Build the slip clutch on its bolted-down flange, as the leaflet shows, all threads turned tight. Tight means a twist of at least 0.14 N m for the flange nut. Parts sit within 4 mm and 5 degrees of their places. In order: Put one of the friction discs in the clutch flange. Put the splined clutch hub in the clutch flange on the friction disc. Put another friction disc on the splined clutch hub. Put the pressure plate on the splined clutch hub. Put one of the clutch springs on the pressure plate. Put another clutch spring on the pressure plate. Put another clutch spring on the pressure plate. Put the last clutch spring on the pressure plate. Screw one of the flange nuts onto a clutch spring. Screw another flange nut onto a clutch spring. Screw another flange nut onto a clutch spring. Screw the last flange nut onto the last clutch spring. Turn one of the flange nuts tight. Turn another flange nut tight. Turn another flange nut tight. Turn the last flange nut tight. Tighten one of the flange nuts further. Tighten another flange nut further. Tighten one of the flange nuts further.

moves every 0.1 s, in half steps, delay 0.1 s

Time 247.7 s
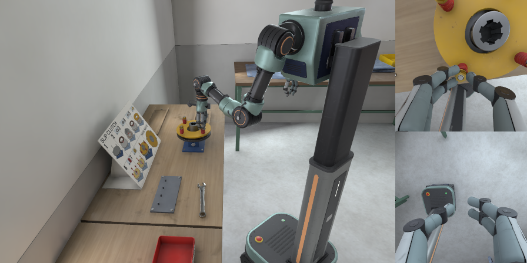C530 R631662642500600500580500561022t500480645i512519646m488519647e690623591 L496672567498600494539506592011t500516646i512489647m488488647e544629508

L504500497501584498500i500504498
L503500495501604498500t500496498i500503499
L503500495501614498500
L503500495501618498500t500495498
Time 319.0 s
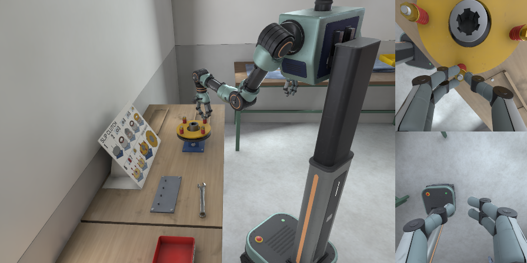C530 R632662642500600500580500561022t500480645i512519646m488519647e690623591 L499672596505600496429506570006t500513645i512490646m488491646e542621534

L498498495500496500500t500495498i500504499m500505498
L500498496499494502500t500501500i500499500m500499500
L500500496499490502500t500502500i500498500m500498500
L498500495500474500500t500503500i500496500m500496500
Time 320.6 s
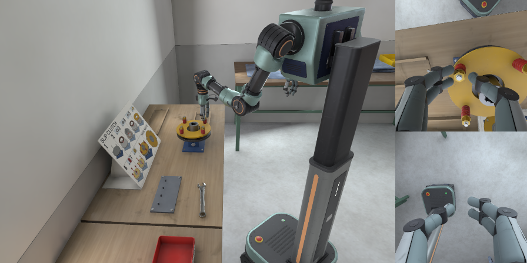C530 R631662642500600500580500561022t500480645i512519646m488519647e690623591 L499672595501600506482506402023t500521645i512481646m488480646e545625528

L504498500500382500500
L504500500500382500500
L503498499499382502500
L502498501499384502500
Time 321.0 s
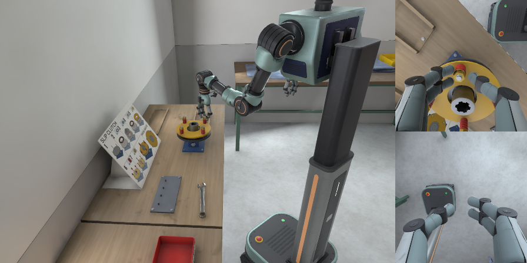C530 R632662642500600500580500561022t500480645i512519646m488519647e690623591 L499672595497600504563505423023t500521645i512481646m488480646e548625529

L502498501501384503500
L502498501501382503500
L500498500499382502500
L499498502500386500500
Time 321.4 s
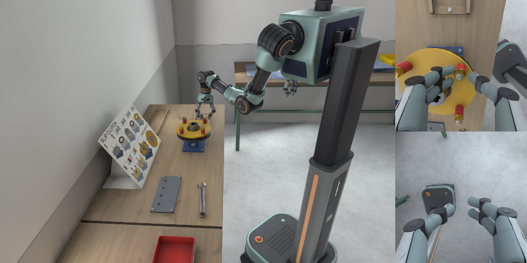C530 R631662642500600500580500561022t500480645i512519646m488519647e690623591 L500672596494600500600506496023t500521645i512481646m488480646e549625531

L499498502500382500500
L497498501499382502500
L496498498499384502500
L496498498501384503500
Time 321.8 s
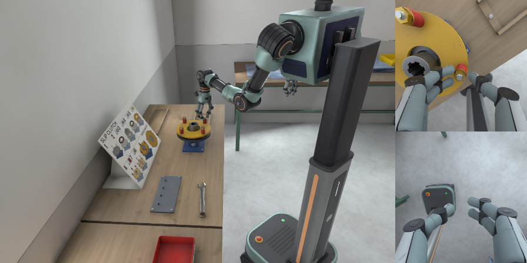C530 R631662642500600500580500561022t500480645i512519646m488519647e690623591 L499672596496600495568506573023t500521645i512481646m488480646e548623534

L498498499501390503500
L499498497500432500500
L499498497500472500500
hold
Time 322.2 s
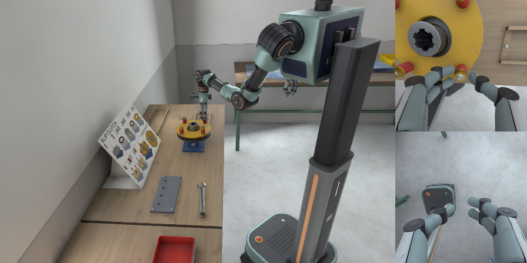C530 R631662642500600500580500561022t500480645i512519646m488519647e690623591 L499672596500600493513507599023t500521645i512481646m488480646e545622535

hold
L502498496500500500500t500496500i500504500m500503500
L502500496500496500500t500495500m500504500
Li500504500
L501498498500500500500t500495500i500504500m500504500
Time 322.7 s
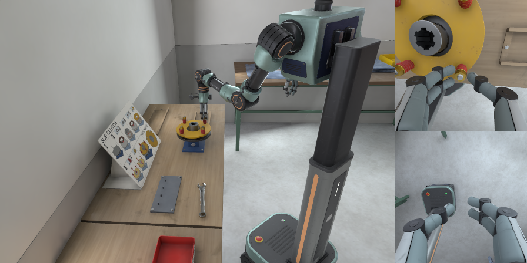C530 R632662642500600500580500561022t500480645i512519646m488519647e690623591 L499672596499600493511507599018t500518645i512483646m488482646e545622535

L499498497500506500500t500501500i500504500m500504500
L499498497500510500500t500501500i500504500
L500498496500516500500i500505500m500504501
L502498496501522498500i500505500m500499500
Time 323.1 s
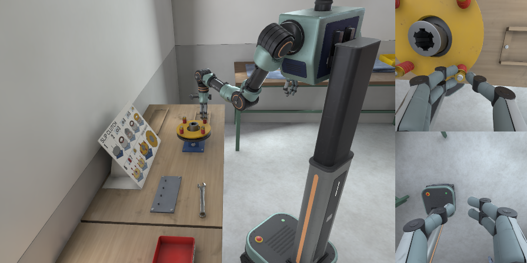C530 R631662642500600500580500561022t500480645i512519646m488519647e690623591 L499672596499600493514507599013t500517646i512487647m488486646e545622535

L503498499501540498500t500496499i500502499m500501499
L503500499500562500500t500490496i500506497m500506497
L504500497500586500500t500484493i500511494m500512495
L505500496501602498500t500484493i500513494m500513495
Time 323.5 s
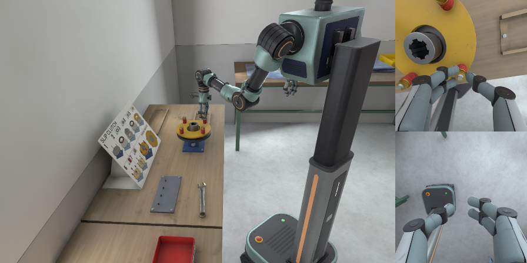C530 R631662642500600500580500561022t500480645i512519646m488519647e690623591 L499672596498600494542507590010t500515645i512489646m488487646e546622535

L503498495501612498500
L503498495501614498500
L504498493501616498500t500486494m500511496
L504498493501614498500t500490496i500509496m500507497
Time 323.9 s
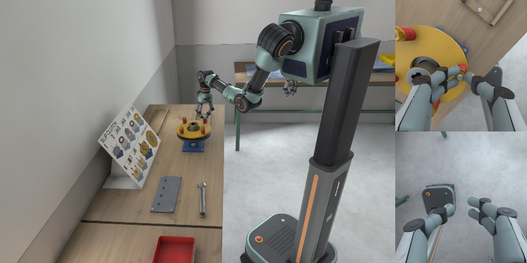C530 R631662642500600500580500561022t500480645i512519646m488519647e690623591 L499672596494600498594506534007t500513644i512490646m488489645e549624533

L501500494501614498500t500489496i500511496m500508497
L501500494499616497500t500488495i500512495m500510496
L501500494499618497500t500485493i500514494m500511495
L499500493499618497500
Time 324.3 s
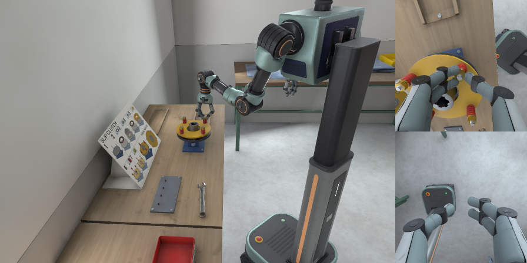C530 R631662642500600500580500561022t500480645i512519646m488519647e690623591 L499672595495600503588506453007t500513645i512489646m488489646e549625530

L499500493501620498500t500485493i500515494m500512495
L498500495500622500500
L498500495498618499500
L498500495498620499500
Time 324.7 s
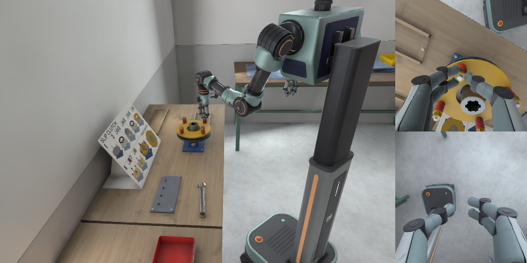C530 R631662642500600500580500561022t500480645i512519646m488519647e690623591 L499672595499600506520506402007t500513645i512489646m488489646e547625528

L498500495499620497500
L497500496499616497500
L499500497498616499500
L499500497500614500500
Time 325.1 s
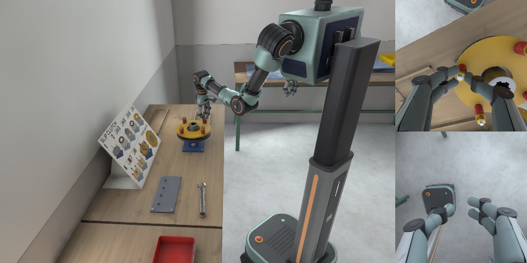C530 R631662642500600500580500561022t500480645i512519646m488519647e690623591 L498672595504600505439507421007t500513645i512489646m488489646e543624529

L499500497500602500500
L500498496500574500500
L500498496500544500500
L500498496500518500500
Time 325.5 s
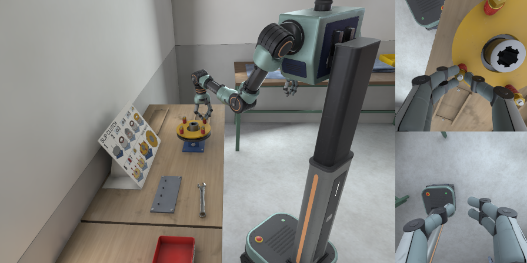C530 R631662642500600500580500561022t500480645i512519646m488519647e690623591 L498672596506600501402507480007t500513645i512489646m488489646e542623531

L501498494499506502500
hold
hold
L501498494500498500500t500491497i500509497m500506498
